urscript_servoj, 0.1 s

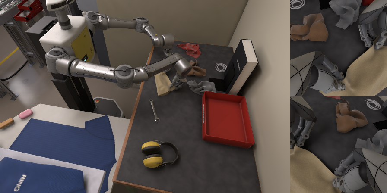R joints 83 20 -66 48 92 -82 7, 741 -27 944, -51 -16 -85, 63 60 -49, 0, tips 18 45 134, 25 58 136, 7 57 135, -11 53 132. L joints 64 43 -54 98 76 -88 83, 658 106 953, -47 -36 -80, -81 -18 56, 0, tips 18 -45 136, 27 -56 136, 7 -55 136, -11 -52 132. Torso joints 717. Base. Camera 727 -835 1820, -14 61 -78, 98 21 -1
servoj([1.4449, 0.3422, -1.1575, 0.8437, 1.6085, -1.4257, 0.1157]) # right
rq_move(255) # right
set_thumb([0.018, 0.045, 0.134]) # right
set_index([0.025, 0.058, 0.136]) # right
set_middle([0.007, 0.057, 0.135]) # right
set_ring([-0.011, 0.053, 0.132]) # right
servoj([1.1200, 0.7591, -0.9477, 1.7047, 1.3279, -1.5281, 1.4438]) # left
rq_move(255) # left
set_thumb([0.018, -0.045, 0.136]) # left
set_index([0.027, -0.056, 0.136]) # left
set_middle([0.007, -0.055, 0.136]) # left
set_ring([-0.011, -0.052, 0.132]) # left
set_torso([0.717])
set_base([0.000, 0.000, 0.0000])

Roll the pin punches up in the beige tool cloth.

rq_move(224) # right
set_thumb([0.016, 0.034, 0.134]) # right
set_index([0.025, 0.067, 0.136]) # right
set_middle([0.007, 0.067, 0.135]) # right
set_ring([-0.011, 0.066, 0.132]) # right
rq_move(231) # left
set_thumb([0.015, -0.034, 0.135]) # left
set_index([0.026, -0.066, 0.136]) # left
set_middle([0.007, -0.066, 0.136]) # left
set_ring([-0.011, -0.067, 0.132]) # left
